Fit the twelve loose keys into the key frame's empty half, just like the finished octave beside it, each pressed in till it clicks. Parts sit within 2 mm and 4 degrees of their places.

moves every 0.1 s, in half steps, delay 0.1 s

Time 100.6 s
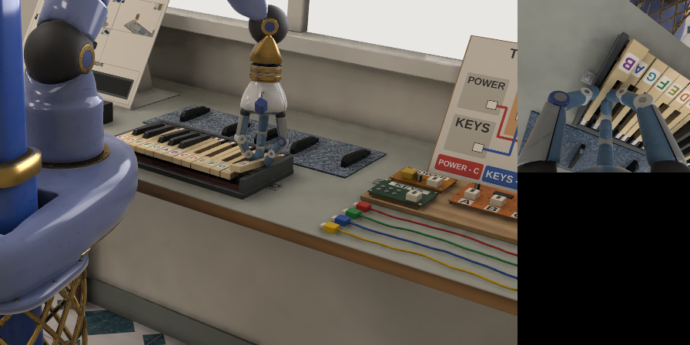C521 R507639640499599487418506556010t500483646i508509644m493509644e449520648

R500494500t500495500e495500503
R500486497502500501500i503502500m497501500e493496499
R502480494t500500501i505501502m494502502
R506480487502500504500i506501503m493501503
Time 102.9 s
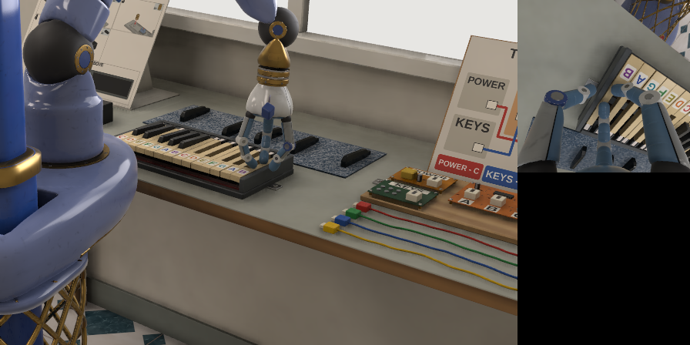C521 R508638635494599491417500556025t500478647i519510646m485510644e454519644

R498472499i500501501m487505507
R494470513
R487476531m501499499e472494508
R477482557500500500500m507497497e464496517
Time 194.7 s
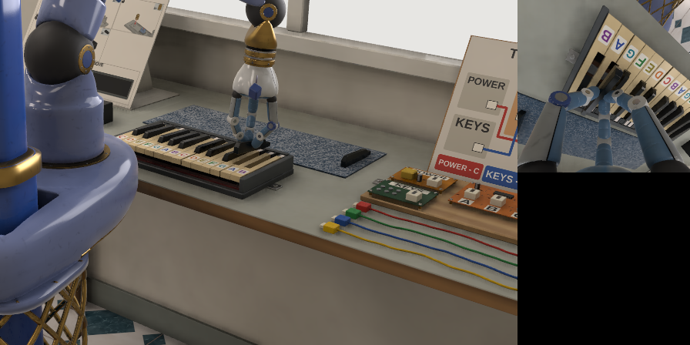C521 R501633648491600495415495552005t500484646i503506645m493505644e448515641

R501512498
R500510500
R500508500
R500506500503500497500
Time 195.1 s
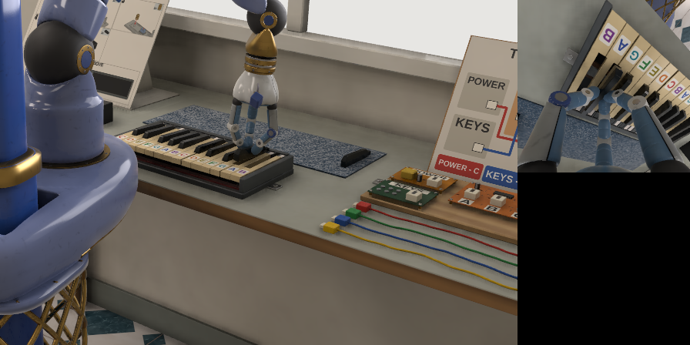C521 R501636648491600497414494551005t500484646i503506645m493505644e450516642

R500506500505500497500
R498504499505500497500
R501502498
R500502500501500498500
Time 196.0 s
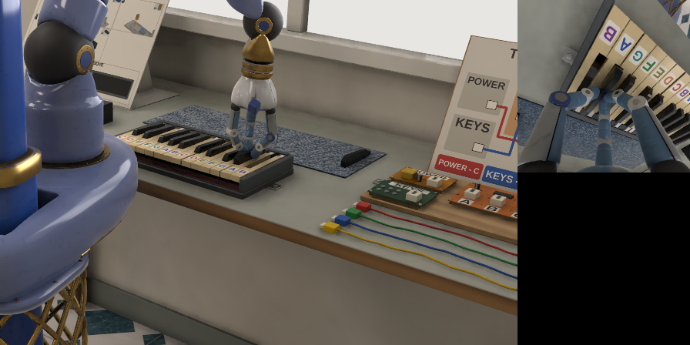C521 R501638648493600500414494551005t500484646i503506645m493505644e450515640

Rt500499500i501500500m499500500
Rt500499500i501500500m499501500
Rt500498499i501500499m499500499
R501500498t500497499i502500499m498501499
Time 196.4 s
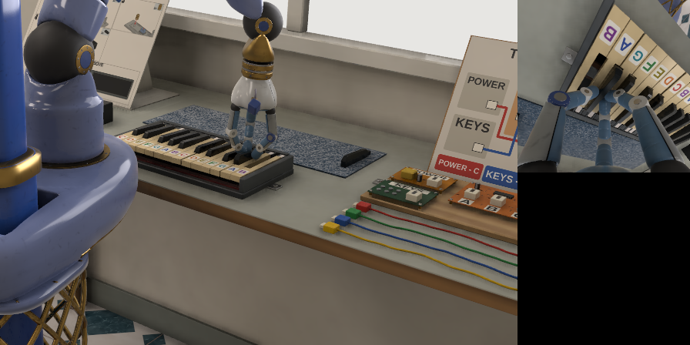C521 R501638648493600500414494551009t500483646i505507646m491507644e450515640

R501496498t500495500i504501499m497501500
R500492500t500497500
R500484500t500499500i504501500
R503478500498502499500t500501500i508503501m496501501
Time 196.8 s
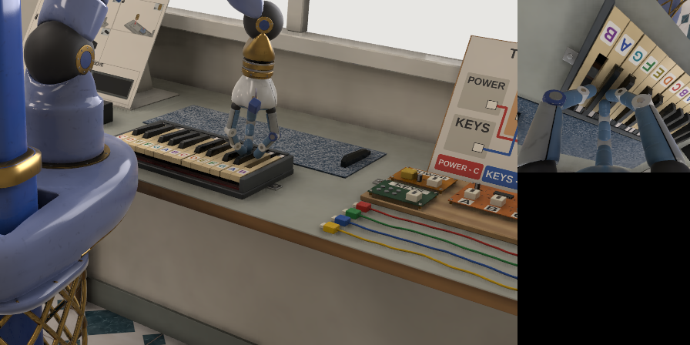C521 R501637648493600500414494551015t500478646i508508645m489508644e450515640

R510480501494506498500t500502501i508502501m495502502
R518486500490508497500t500501501
R520494501490506496500i504500501m497501502
R516502500494504498500m498501501
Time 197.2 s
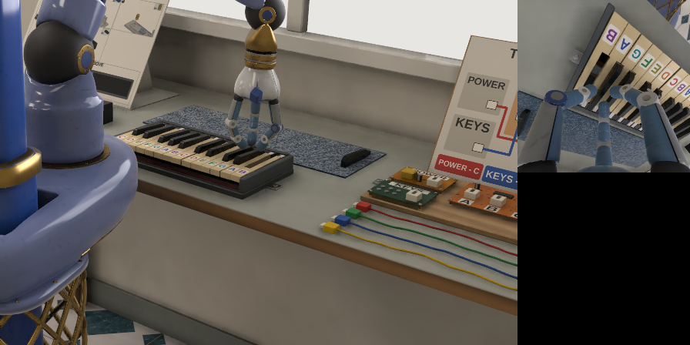C521 R503633648495600496416498554022t500480646i516510646m484509646e448514641

R508508499
R503512500498502499500
R500514500e501510514
R499516502500500500500
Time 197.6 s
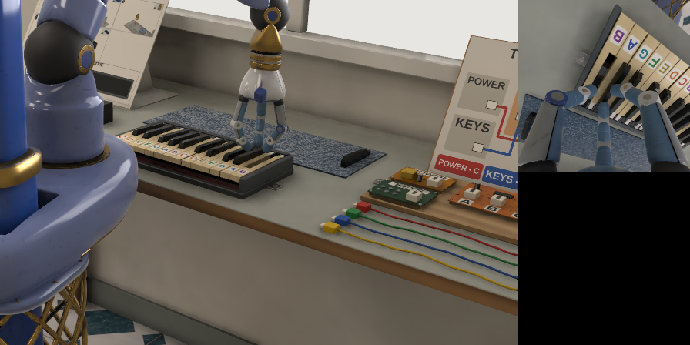C521 R505635647496600493417500556024t500480647i517510647m483510647e449516643

R499514502
R499518502
R499518502i500502501m499501501
R498518499
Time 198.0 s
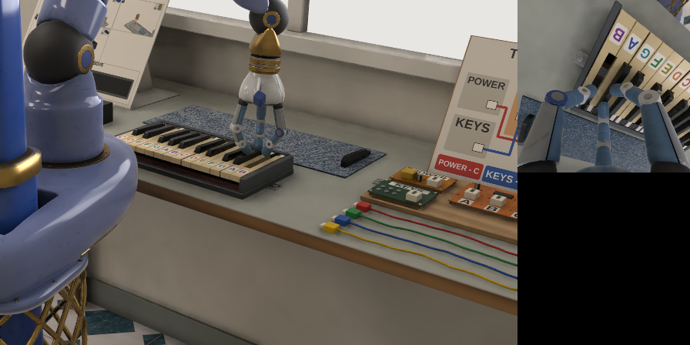C521 R505636648496600494417500556024t500480647i518508645m483509645e449517645

Ri499503502
Ri499504502m498503502
R500518500m498503503
Ri500505503
R500514500t500499500m497504503
R500494500i501506503
R500474500i501506503m496505503
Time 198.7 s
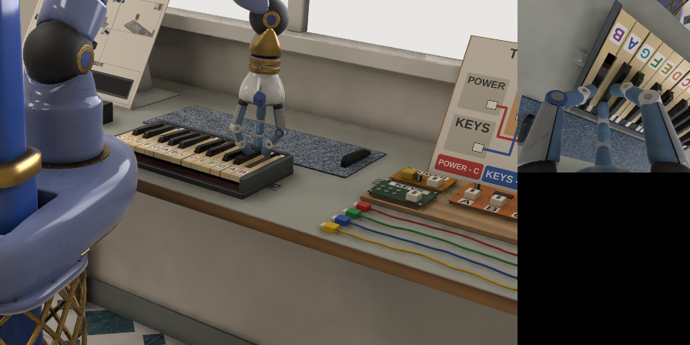C521 R505636648496600494417500556024t500479647i518509646m483509646e449517644

R509470505i501502501m498502501
R522480514i500498499m501499499
R549490526501502498500
R568492538i500498499m501498499
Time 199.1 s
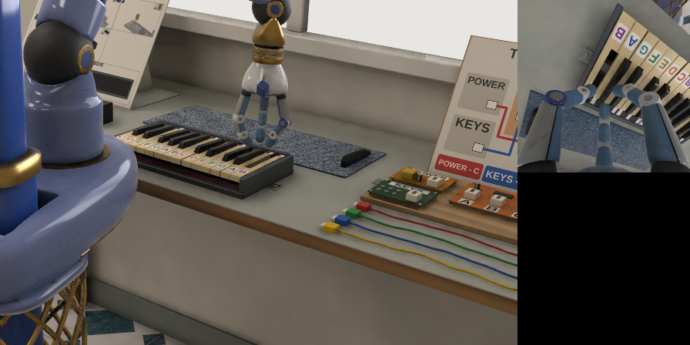C521 R507631649496600493417500556029t500479647i519513648m480513648e448516643

R577494543504502498500e540540527
R581496544
R583498545504502495500
R583500545
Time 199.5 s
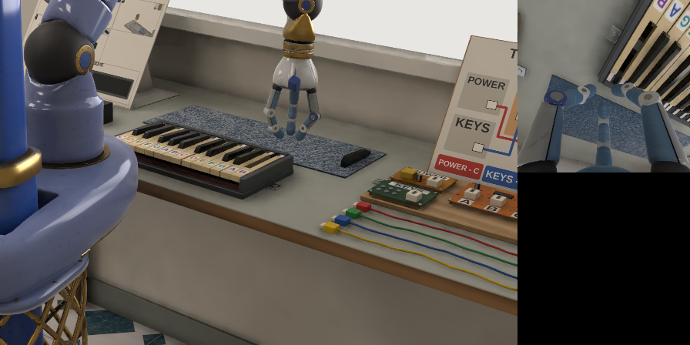C521 R524630658496600495418500557027t500479647i518511647m481511647e457525649

R581502546505502497500
R581506544505502497500
R580514542
R575522541504502495500
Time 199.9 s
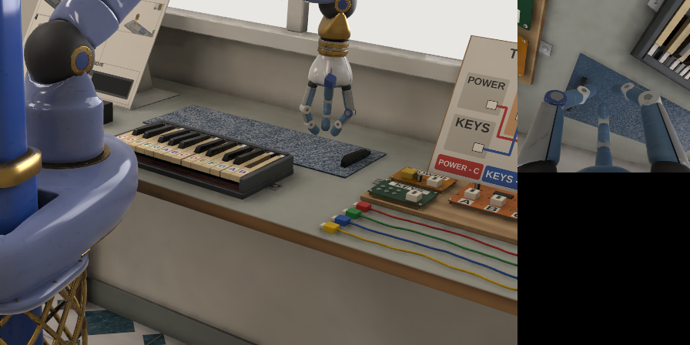C521 R542631668498600497419500558027t500479647i518511647m481511647e470537651

R555528531505502497500
R534528519
R518524507503500497500
R506522502
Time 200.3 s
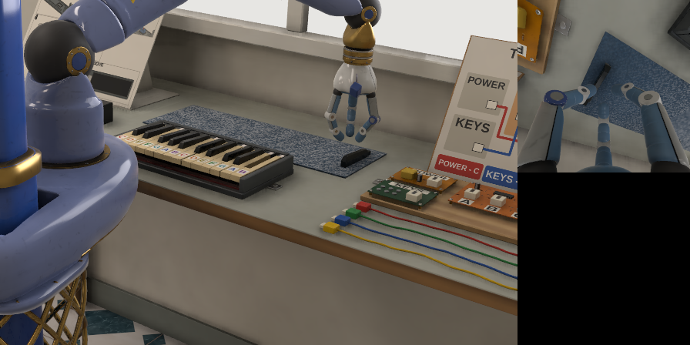C521 R554636674499600499419500559027t500479647i518511647m481511647e480551651

R500514500
R500508500
hold
hold
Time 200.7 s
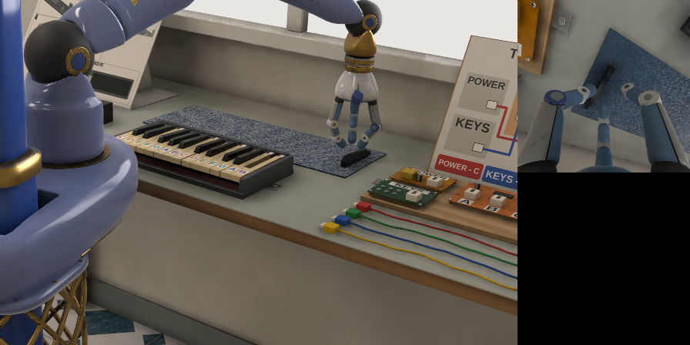C521 R555640675500600499419501559027t500479647i518511647m481511647e481552651

R500500500
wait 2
R502500501
R505502504
R506504505
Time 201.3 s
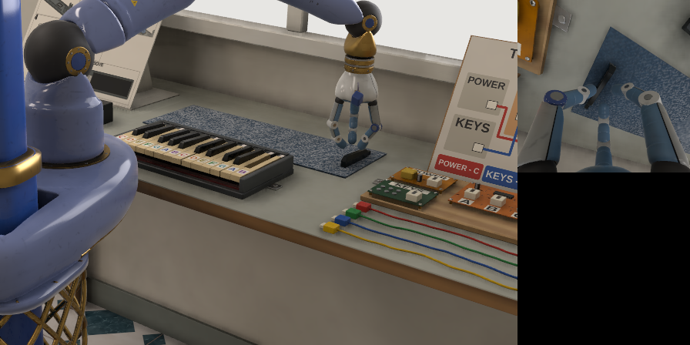C521 R555640675500600499419501559027t500479647i518511647m481511647e481553651

R505506504503500500500
R503512503e502510504
R502518501
R502520501
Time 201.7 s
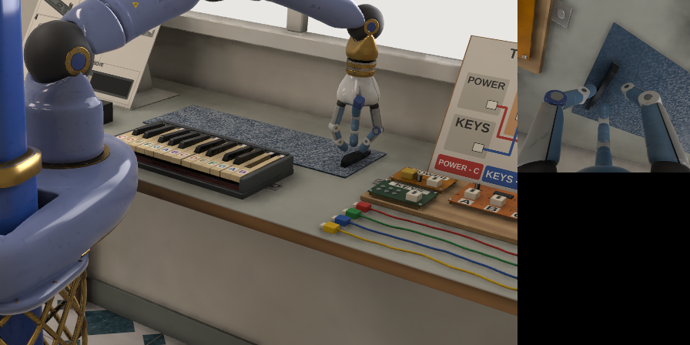C521 R556642676500600500419500559027t500479647i518511647m481511647e482555651

R501516498
R500510500
R500508500
hold
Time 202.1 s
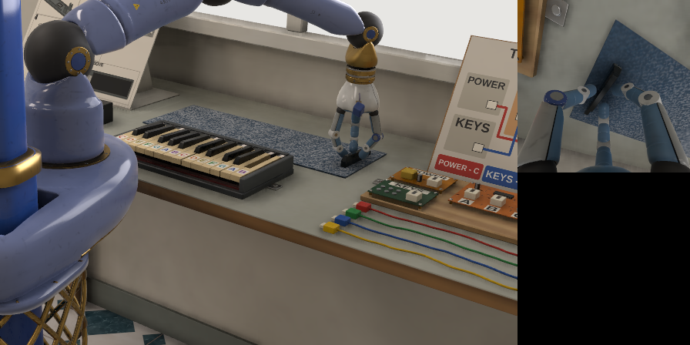C521 R556645676500600500419500559027t500479647i518511647m481511647e482557652

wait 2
Rt500505500i495497500m505497500
hold
Rt500505500i495497500m505497500
Rt500505500i495496499m505497499
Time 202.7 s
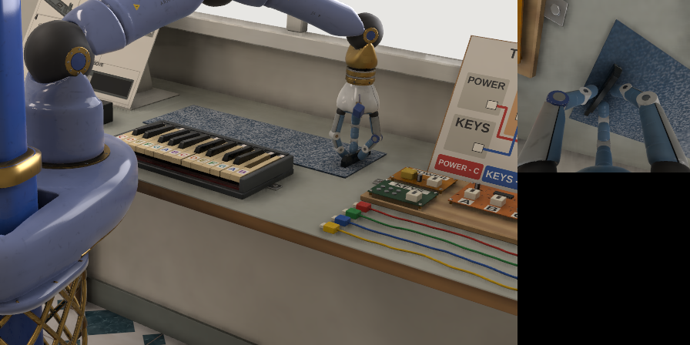C521 R556646676500600500419500559020t500482647i515509647m484509647e482557652

Rt500501500i495496500m505497500
Rt500500499i495496499m505497499
Ri494496499m506496499
Ri493496499m506496499
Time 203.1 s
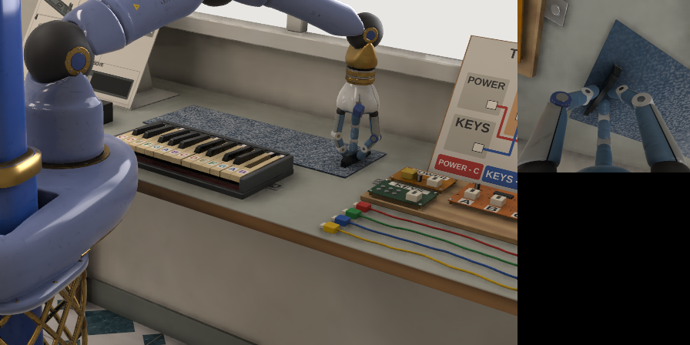C521 R556646676500600500419500559015t500483647i512508648m487508647e482557652

Ri494496499
Rt500501500i496497499m501499499
Rt500510495i489492492m511493492
Rt500519490i480487483m521487484
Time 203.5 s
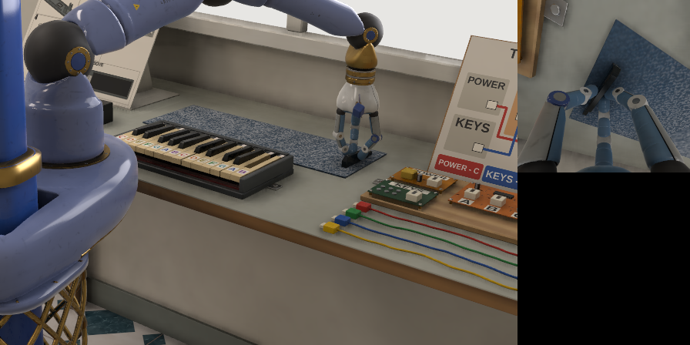C521 R556646676500600500419500559009t500481647i507505648m492505647e482557652

Rt500525485i474483476m526484478
Rt500524486i475484478
R500496500t500523488i475484478m525485479
R500486500
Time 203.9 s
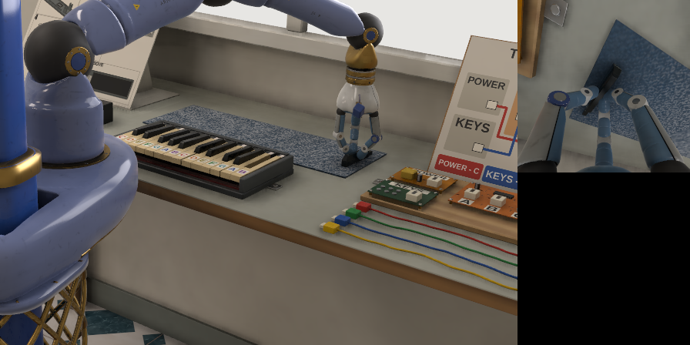C521 R556646676500600500419500559004t500483646i505505646m494504645e482557652

R500472500
R500460500m525484479
R493454496
R482456490499500502500
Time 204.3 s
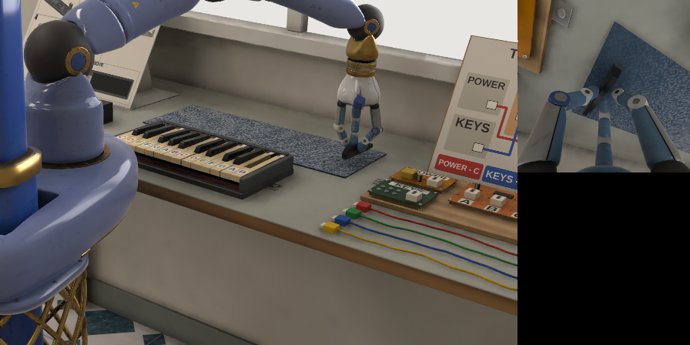C521 R556640676500600501419500559004t500484646i505505646m494505645e482554651

R464456477496500502500
R442456463495500503500
R427464453495498503500e438426502
R420480449495498503500
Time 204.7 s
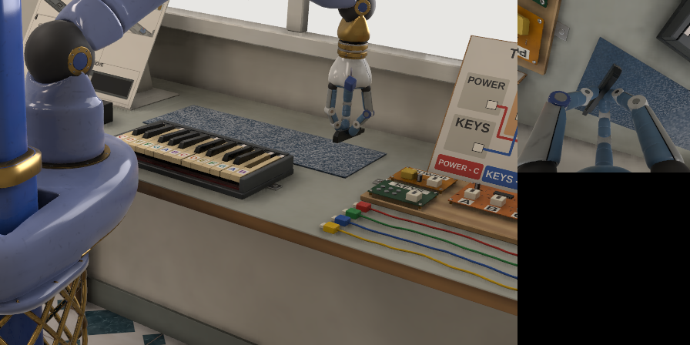C521 R548631671500600499419500559004t500484646i505505646m494505645e474542651

R418492448493498505500
R418498448492498506500
R418500448493498505500
R417500449493498505500
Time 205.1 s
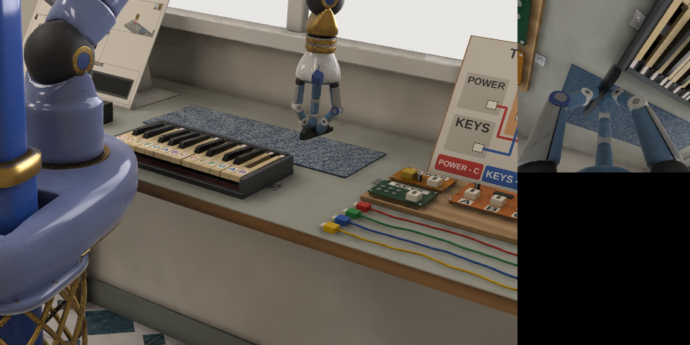C521 R531628660497600495418501558004t500484646i505505646m494505645e461528649

R418500448493498505500e452460485
R420504449493498505500e455466485
R433504458493498505500
R455504472
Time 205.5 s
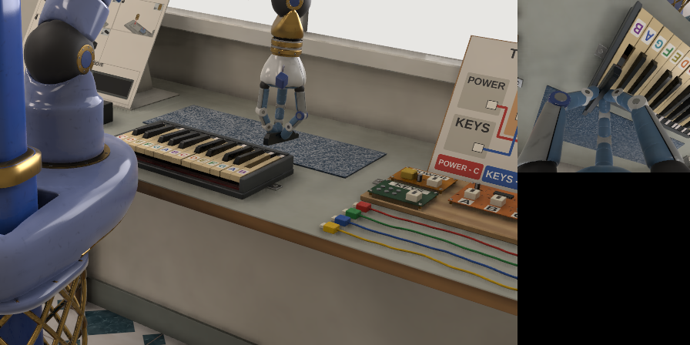C521 R513628649495600492418501557004t500484646i505505646m494505645e450518644

R476506485497500503500
R491510492
R498510499
hold
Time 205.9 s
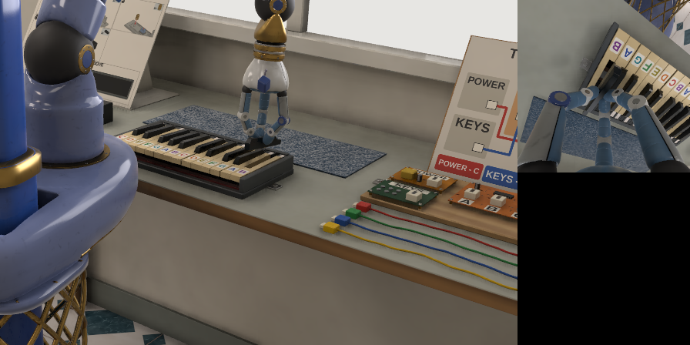C521 R506630645494599490417500556004t500484646i505505646m494505645e448515643

R500504500
hold
hold
hold
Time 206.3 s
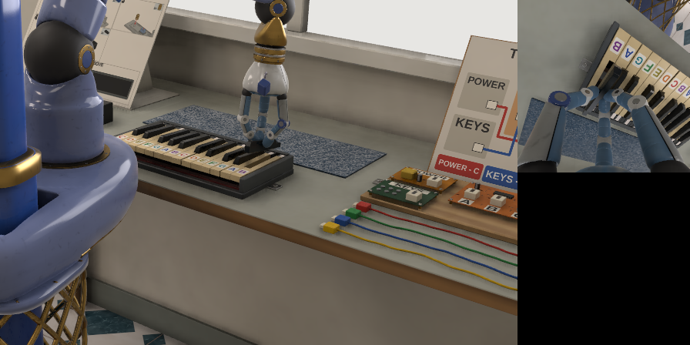C521 R506631645493599490417500556004t500484646i505505646m494505645e448516643

R501504498503498503500
R503510500509498505500
R503514500509498505500
R501516498506498502500
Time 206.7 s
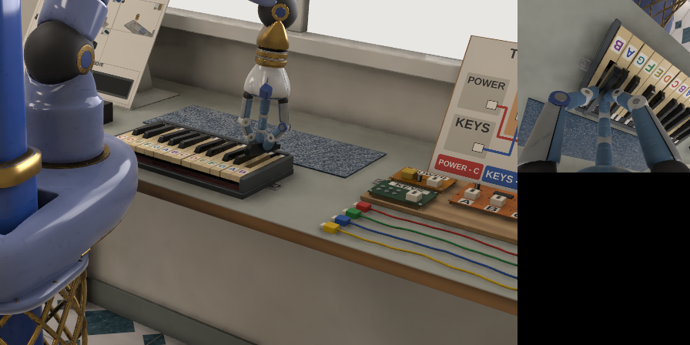C521 R506632645491599494417496555004t500484646i505505646m494505645e450516642

R500516500
R500512500
R500510500
R500508500501500498500
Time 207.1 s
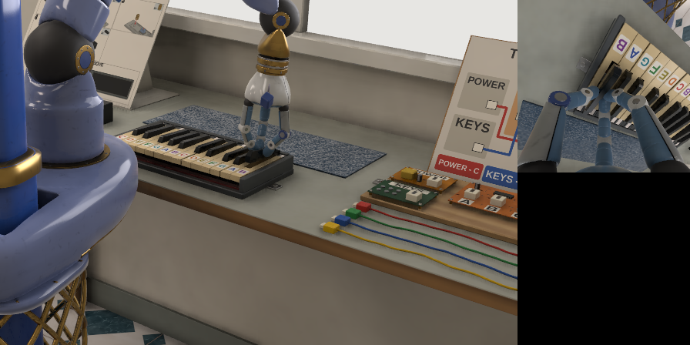C521 R506636645490599495416495555004t500484646i505505646m494505645e453517642

R498508499504500498500
R498506499505500497500
R501504498505500497500
R500502500
